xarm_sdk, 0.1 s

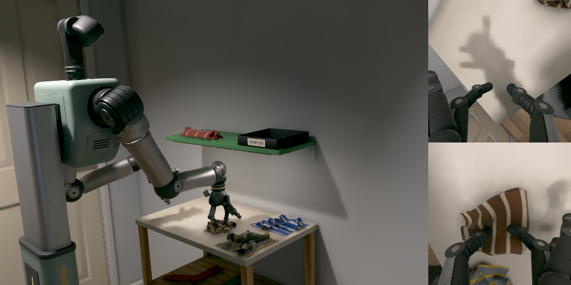R 592 -72 23, -1 -1 -100, 100 3 -1, 25, tips 0 -22 145, 23 103 129, 0 21 146, -23 98 133. L 519 189 103, 34 0 -94, -71 -65 -26, 25, tips 0 22 145, 23 -103 129, 0 -20 147, -23 -103 129. Base. Camera -614 -1416 701, 66 73 -18, 74 -67 -6
right.set_servo_cartesian([591.6, -72.1, 23.2, -179.2, 0.3, 91.8])
right.set_gripper_position(171)
right.move_thumb(0.0, -22.2, 144.5)
right.move_index(23.0, 102.6, 128.9)
right.move_middle(0.0, 20.8, 146.4)
right.move_ring(-23.0, 97.9, 133.2)
left.set_servo_cartesian([519.5, 189.0, 103.0, -164.5, -12.8, -51.1])
left.set_gripper_position(166)
left.move_thumb(0.0, 22.1, 144.8)
left.move_index(23.0, -102.7, 129.2)
left.move_middle(0.0, -20.3, 146.6)
left.move_ring(-23.0, -102.6, 129.2)
base.move(0.0, 0.0, 0.0)

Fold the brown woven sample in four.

right.set_servo_cartesian([588.6, -71.7, 18.3, -179.2, 0.2, 91.7])
right.set_gripper_position(174)
right.move_thumb(0.0, -22.0, 144.8)
right.move_index(23.0, 102.8, 128.6)
right.move_middle(0.0, 21.1, 146.1)
right.move_ring(-23.0, 102.8, 128.5)
left.set_servo_cartesian([519.6, 189.0, 102.8, -164.5, -12.8, -51.1])
left.set_gripper_position(165)
left.move_thumb(0.0, 22.7, 145.5)
left.move_index(23.0, -102.8, 129.2)
left.move_middle(0.0, -19.9, 146.5)
left.move_ring(-23.0, -103.1, 128.7)
